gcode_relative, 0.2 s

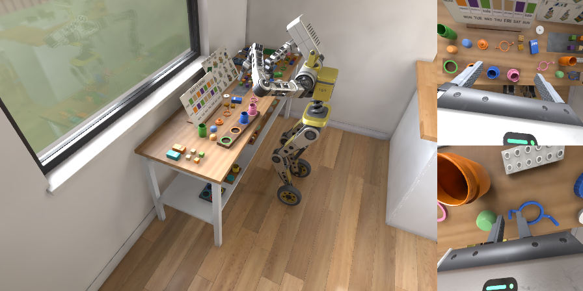R 391 -241 48, 0 -1 -100, 1 -100 1, 26. L 427 199 341, 37 -7 -93, -17 -98 0, 110. Base. Camera -176 1770 1196, 34 -67 -66, -90 -44 -2

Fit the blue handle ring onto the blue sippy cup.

T1 G91 G1 X-0.1 Y0.0 Z-8.9
